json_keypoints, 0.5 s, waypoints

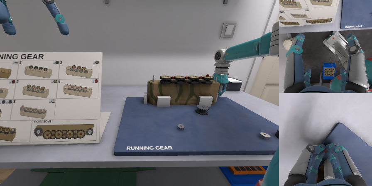R 297 -791 830, 0 0 -100, -61 79 0, 7, tips 0 -10 123, 10 0 123, 0 10 123, -10 0 123. L 415 -52 1112, 0 0 -100, 0 -100 0, 126, tips 0 73 123, 73 0 123, 0 -73 123, -73 0 123. Base. Head -43 21. Camera 145 -63 1077, 68 -64 -36, -68 -73 0
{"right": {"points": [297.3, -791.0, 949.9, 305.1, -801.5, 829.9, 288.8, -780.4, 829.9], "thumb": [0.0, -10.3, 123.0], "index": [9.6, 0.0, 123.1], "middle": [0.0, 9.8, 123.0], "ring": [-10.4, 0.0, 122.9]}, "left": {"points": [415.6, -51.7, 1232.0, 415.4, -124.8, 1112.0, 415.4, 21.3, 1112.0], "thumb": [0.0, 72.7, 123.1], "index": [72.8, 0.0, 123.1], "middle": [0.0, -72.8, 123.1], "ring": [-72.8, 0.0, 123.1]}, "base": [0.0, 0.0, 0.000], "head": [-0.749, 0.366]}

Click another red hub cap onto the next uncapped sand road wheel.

{"right": {"points": [305.7, -765.9, 1061.5, 309.2, -775.4, 941.5, 301.0, -757.1, 941.5], "thumb": [0.0, -0.3, 117.6], "index": [-5.4, 0.0, 113.9], "middle": [0.0, -4.8, 114.3], "ring": [3.8, 0.0, 114.5]}, "left": {"points": [415.4, -51.7, 1232.1, 415.3, -124.7, 1112.1, 415.3, 21.4, 1112.1]}, "base": [-0.1, -0.1, 0.000]}
